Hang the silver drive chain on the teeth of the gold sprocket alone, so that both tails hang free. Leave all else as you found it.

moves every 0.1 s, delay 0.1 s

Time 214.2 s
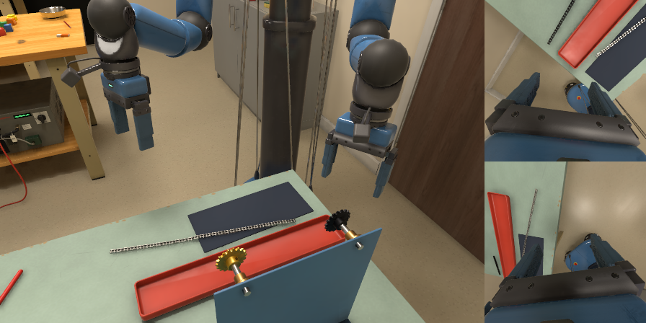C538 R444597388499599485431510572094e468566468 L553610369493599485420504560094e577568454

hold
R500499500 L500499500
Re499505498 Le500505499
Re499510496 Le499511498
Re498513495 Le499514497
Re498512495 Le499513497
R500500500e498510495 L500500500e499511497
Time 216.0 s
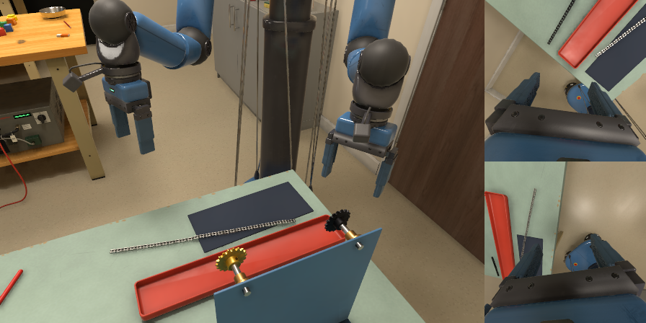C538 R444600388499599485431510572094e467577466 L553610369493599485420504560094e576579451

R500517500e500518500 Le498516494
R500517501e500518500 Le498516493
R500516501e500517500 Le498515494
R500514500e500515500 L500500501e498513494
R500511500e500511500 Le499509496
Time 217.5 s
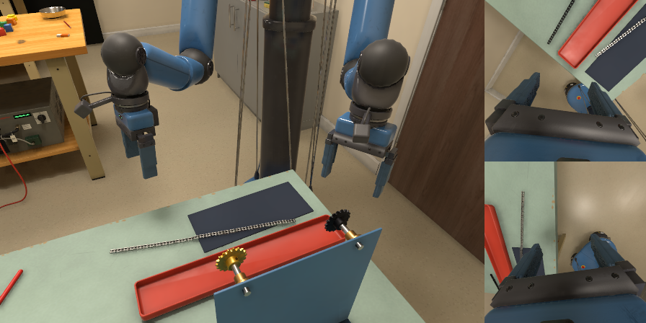C538 R446613386497599486451510586083e468588464 L553610369493599485420504560094e575589447

R506502487500533500460
R506502486499534500460
R506502485498534500500
R505503485498535501500
R505503486497535501500
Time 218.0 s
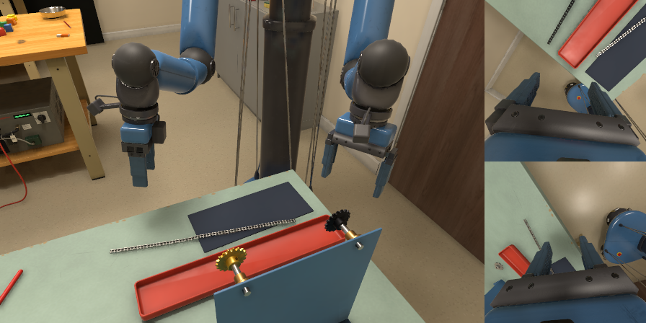C538 R449614378488599489513512598041e470585457 L553611369493599485420504560094e575589447

R504502486496534501500
R504502486495534501500
R503502486495534501500
R503502486494534501500
R502501487493534502500
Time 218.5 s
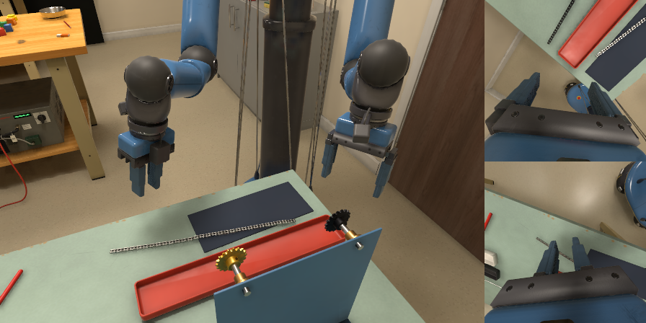C538 R451616370480597491569521569028e472582451 L553611369493599485420504560094e575589447

R502502488493534502500
R503502487492533502500
R502502488491533503500
R502501488490533503500
R502501489489533502500
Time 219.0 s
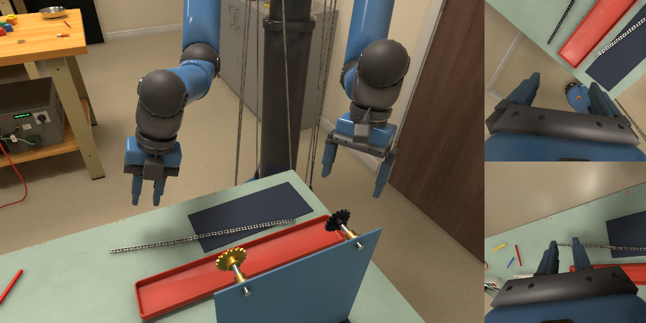C538 R452617363469595492594531510028e475579446 L553611369493599485420504560094e575589447

R502502490488533502500
R502503491488532503500
R501504491487532503500
R501504492486532503500
R502505492485531502500
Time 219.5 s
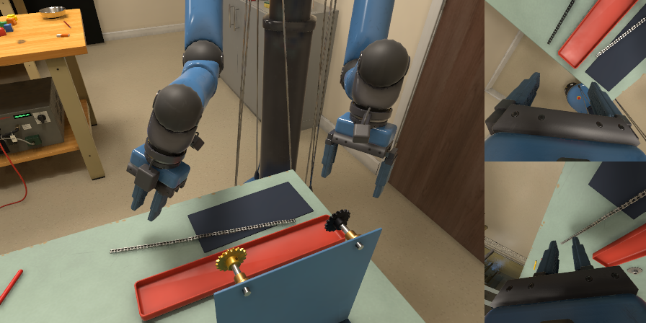C538 R453619358460591492579530447028e477576442 L553611369493599485420504560094e575589447

R503506493484530502500
R503505493484530503500
R503505494483530502500
R503505495484527502500
R503505496486522502500
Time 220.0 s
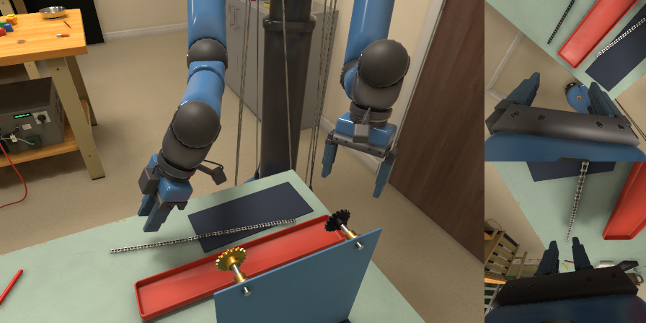C538 R454622354451586490536510407028e480574440 L553611369493599485420504560094e575589447

R502503497490515501500
R501502498494509500500
R501500499497504500500
hold
hold
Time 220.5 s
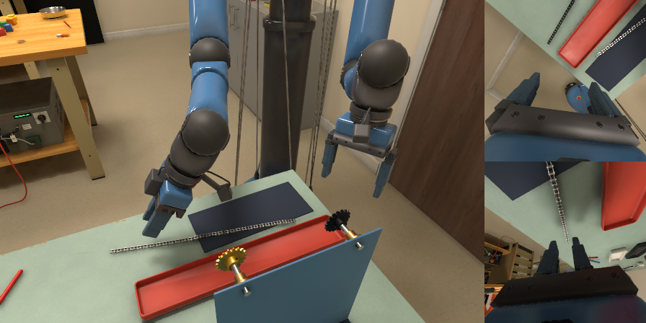C538 R455623353448585489520500402028e481574440 L553611369493599485420504560094e575589447

hold
R498503500500500502500
R497506500500501504500
R497511499499501506500
R496516498498501508500
R496518498498502509500
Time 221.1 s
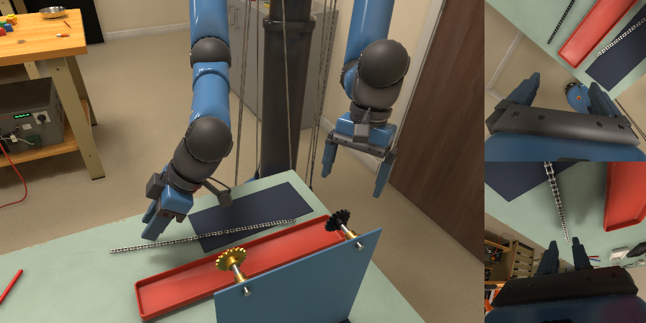C538 R454627353442581489519500402028e482573439 L553611369493599485420504560094e575589447

R496517498498502508500
R497514499499501505500
R499510499
R500505500
R500503501
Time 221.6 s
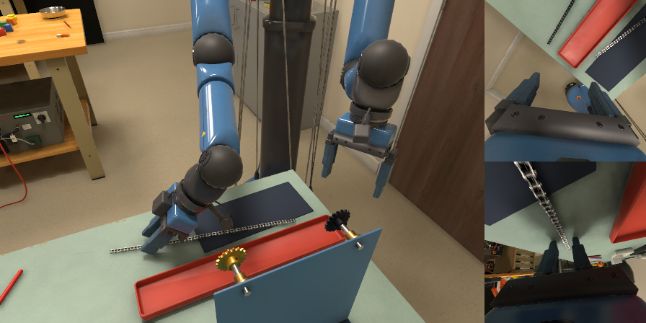C538 R452635352434574489517500401028e484570435 L553611369493599485420504560094e575589447

R500503501500500500500
hold
hold
R500502501500500499471
R500501501
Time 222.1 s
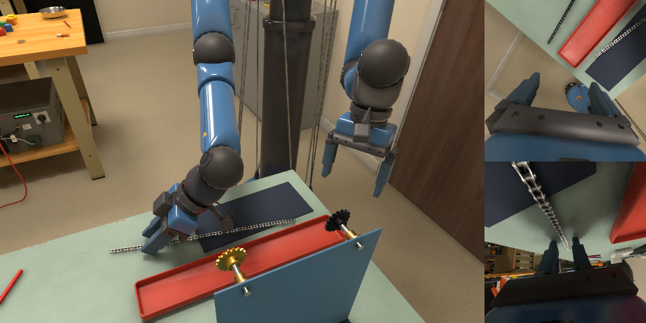C538 R452635352434574489517500401028e484570435 L553611369493599485420504560094e575589447

hold
hold
R499501500500500500500
R499501499
hold
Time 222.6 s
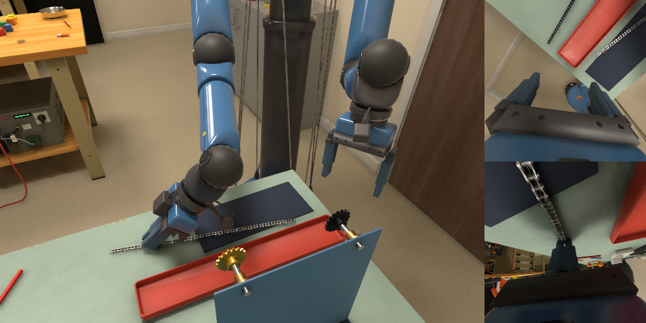C538 R452635352434574489517500401003e484570435 L553610369493599485420504560094e575589447

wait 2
R499500500
hold
R500498500
R500496500
R502493501499500499500 L500499500
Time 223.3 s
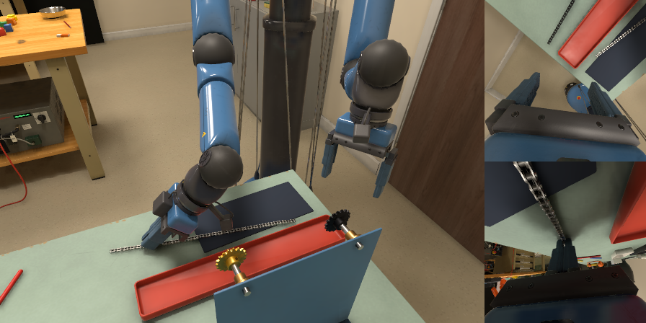C538 R452634352434574489517500401003e484570436 L553611369493599485420504560094e575589447

R503489501497501499500
R505484502496501498500
R507480502495502497500
R509476503493502496500
R511472503492503496500
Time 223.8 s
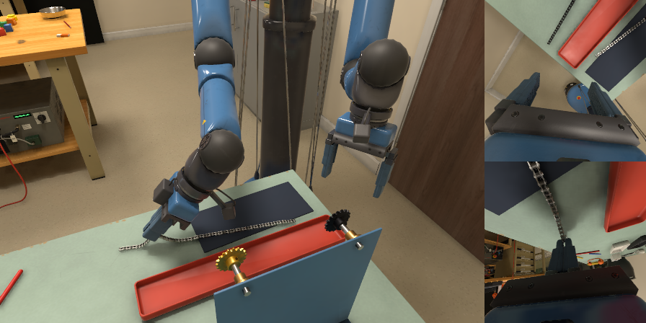C538 R455626353437576485515492401003e484576442 L553610369493599485420504560094e575589446

R514468503490504495500
R516463503488504494500
R517460504487504493500
R518458504486505492500
R520458505486505491500
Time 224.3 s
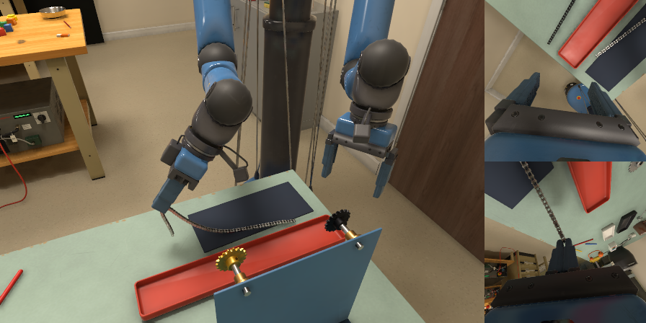C538 R463606355445578471506469405003e485580449 L553610369493599485420503560094e575589446

R521458504486505492500
R521458504486505492500
R521459504486505492500
R520461504487504493500
R519462504488504494500
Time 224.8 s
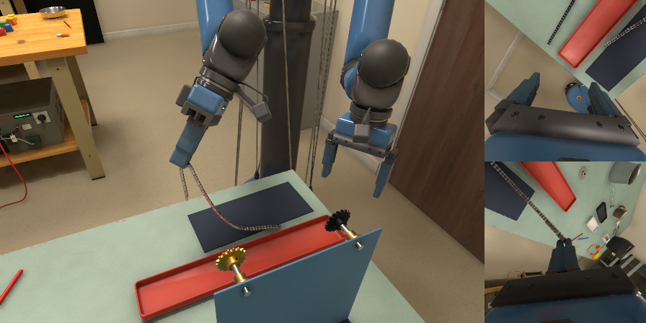C538 R475583357454577455490445417003e488581450 L553610369493599485420504560094e575589446

R519463504488504494500
R519465502489503494500
R518468500491503495500
R518470498492503495500
R516473495493503496500
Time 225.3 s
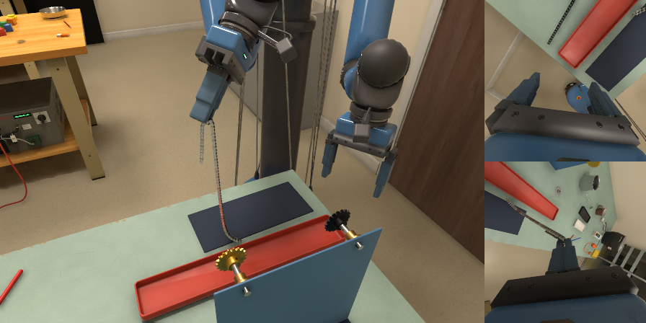C538 R485564358459571443478431430003e494578447 L553610369493599485420504560094e575589447

R515477492494502497500
R513481487495501497500
R512484483496501498500
R511488478497501499500
R510491474497500499500
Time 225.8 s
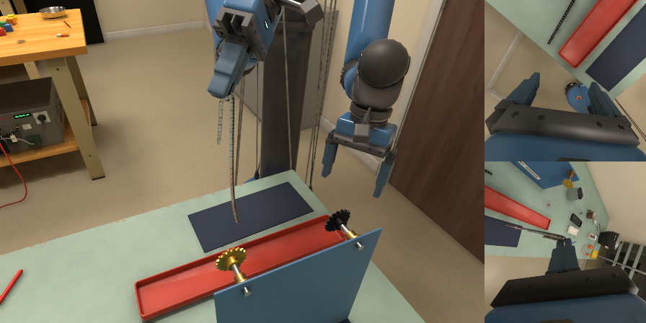C538 R493553352461567437472426438003e498571439 L553610369493599485420504560094e575589447

R509493470498500499500
R507495468498500499500
R506498467
R506499467
R505499470
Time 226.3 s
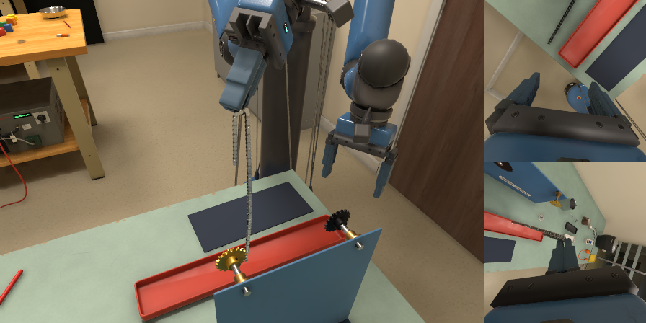C538 R497551334461566436471425440003e500561430 L553610369493599485420504560094e575589447

R505499473
R504500477
R503500480
R502499484
R502499489
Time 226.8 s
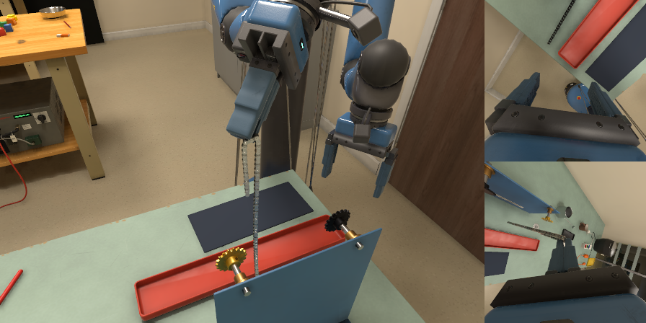C538 R500551321461566436471425440003e501551424 L553610369493599485420504560094e575589447

R501499493
R501499495
hold
hold
R500499500
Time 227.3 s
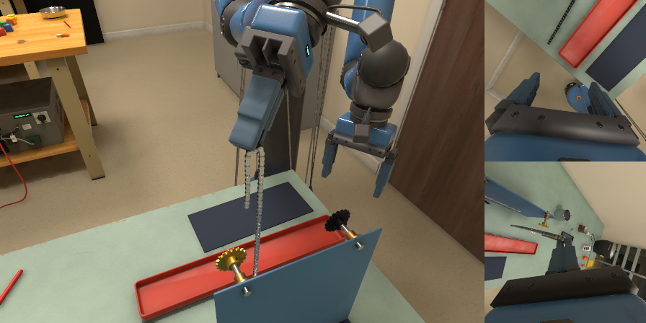C538 R500551317462566435471425440003e502549423 L553610369493599485420504560094e575589447

hold
hold
hold
hold
hold
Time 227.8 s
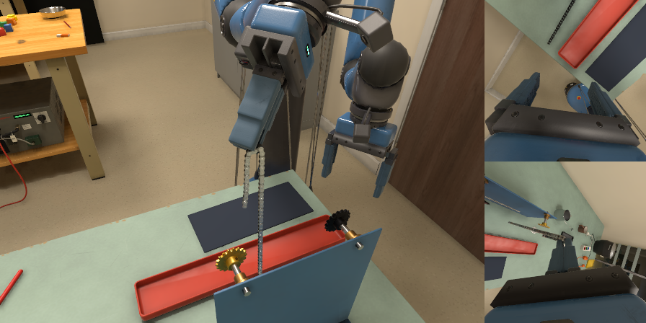C538 R500551317462566435471425440003e502549423 L553610369493599485420504560094e575589447

hold
hold
hold
hold
hold
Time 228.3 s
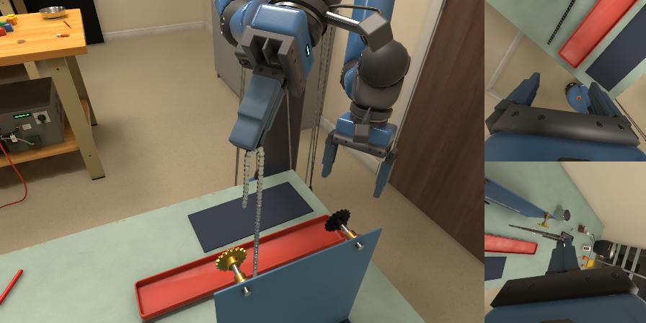C538 R500551317462566435471425440003e502549423 L553610369493599485420504560094e575589447

hold
hold
hold
hold
hold
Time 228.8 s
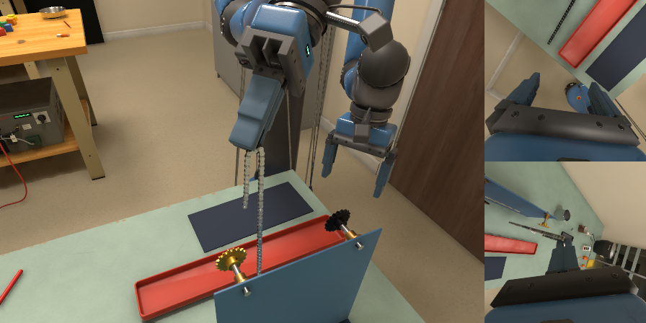C538 R500551317462566435471425440003e502549423 L553610369493599485420504560094e575589447

hold
hold
hold
hold
hold
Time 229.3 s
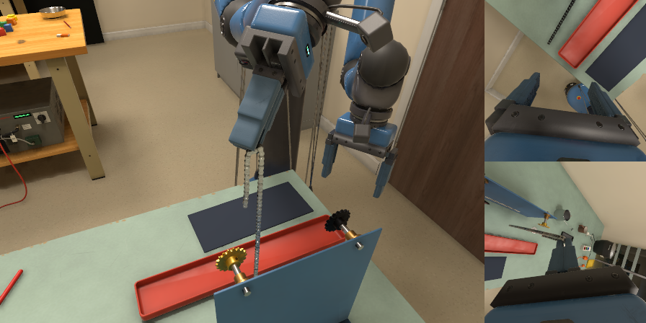C538 R500551317462566435471425440003e502549423 L553610369493599485420504560094e575589447

hold
hold
hold
hold
hold
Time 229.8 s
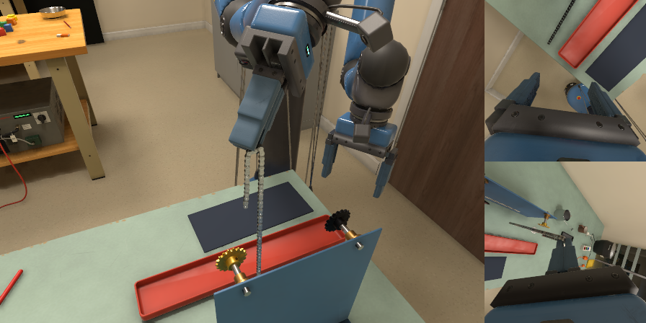C538 R500551317462566435471425440003e502549423 L553610369493599485420504560094e575589447

hold
hold
hold
hold
hold
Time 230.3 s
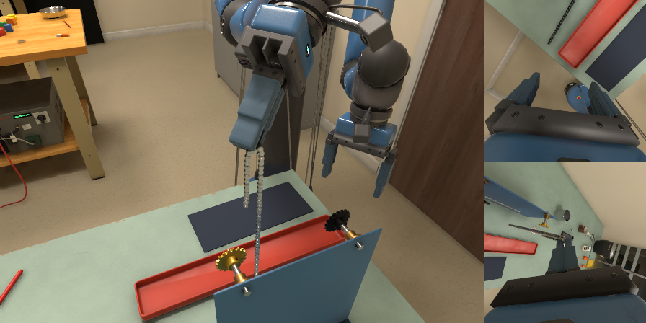C538 R500551317462566435471425440003e502549423 L553610369493599485420504560094e575589447

hold
hold
hold
hold
hold
